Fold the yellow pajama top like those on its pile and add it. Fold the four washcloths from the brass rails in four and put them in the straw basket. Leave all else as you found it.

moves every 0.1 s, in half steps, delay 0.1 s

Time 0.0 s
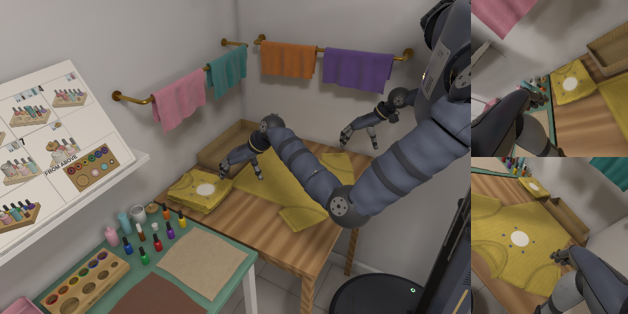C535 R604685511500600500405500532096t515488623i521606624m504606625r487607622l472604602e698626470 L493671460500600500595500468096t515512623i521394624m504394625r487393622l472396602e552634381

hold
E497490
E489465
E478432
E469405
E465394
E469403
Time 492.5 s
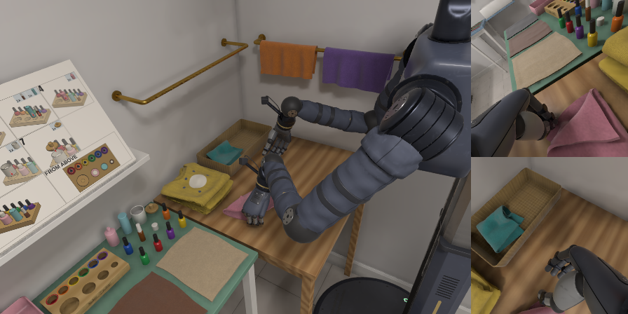C535 R516687513444577468530554579034t515522624i521571625m505571625r488572622l472574609e613660507 L498715454496597522557484580000t513453623i521451625m504453625r487454622l473451609e529652387

hold
hold
hold
L500502500
hold
hold
hold
L500502500
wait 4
L500498500
L501494497
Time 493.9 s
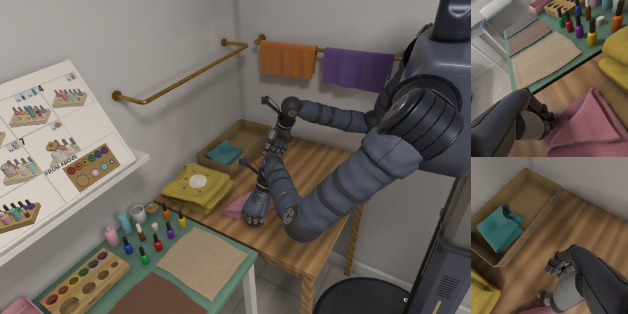C535 R516687513444577468530554579034t515522624i521571625m505571625r488572622l472574609e613660507 L498716454496597522557484580000t513453623i521451625m503453625r487454622l473451609e529652387

L501488497e491494495
L500484496
L498482496
L498480496
L498480496
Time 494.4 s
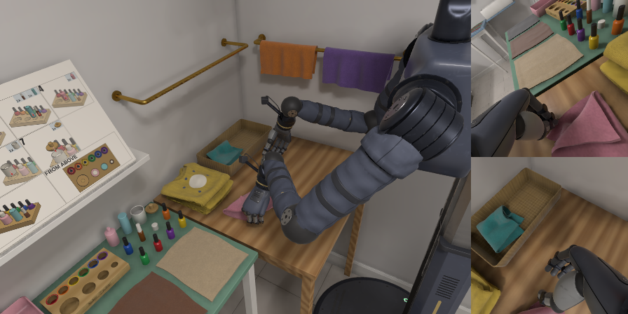C535 R516687513444577468530554579034t515522624i521571625m505571625r488572622l472574609e613660507 L498713454496597522558484580000t513453623i521451625m503453625r487454622l473451609e527651385

L499480494
L500482496
L500484496
L500488496t502504501i500498500m501497500r500496500l500497500
L500492496l500496500
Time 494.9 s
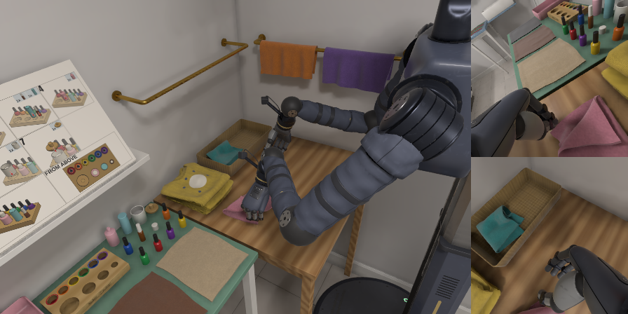C535 R516687513444577468530554579034t515522624i521571625m505571625r488572622l472574609e613660507 L498708452496597522557484580000t513452623i521451625m503453625r487454622l473451609e526650384

L499496498t502500500i499503499m501499500
L500498500t503478490i498515494m501505497
Lt502484493i499512495m500504498
Lt501495498i499505498m499501500
Lt500502500i498502499m499499500
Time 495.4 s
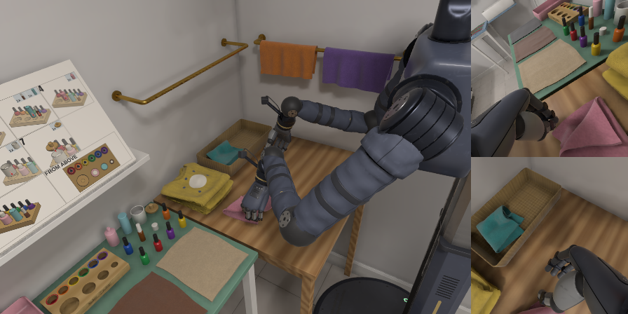C535 R516687513445577468530554579034t515522624i521571625m505571625r488572622l472574609e613660507 L498707452496597522557484580000t515453623i523448626m504450625r487450622l473447609e526650383

Li499502499
Lt500503500i500501500m500497501r500497500l499498500
Lt500512501i500491501m499489501r500488501l499492501
Lt500524501i501485500m500477502r500483501l499482501
Lt500524500i500480500m500478500r500482500l500479500
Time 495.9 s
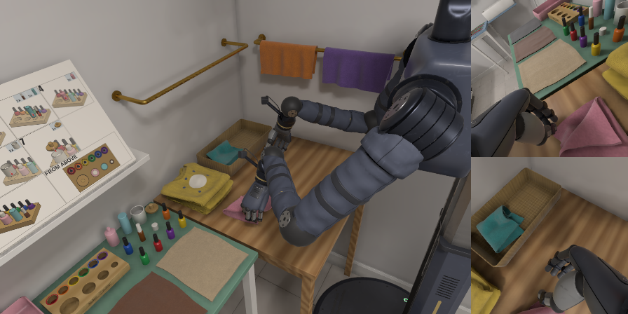C535 R516687513444577468530554579034t515522624i521571625m505571625r488572622l472574609e613660507 L498707452496597522557484580005t514463624i522443627m503442626r487442622l472442610e526650383

Li499484499r501490499l501486499
Lr500492499l501492499
Lt500502500
Lm501500500
Lt501499501i499501500
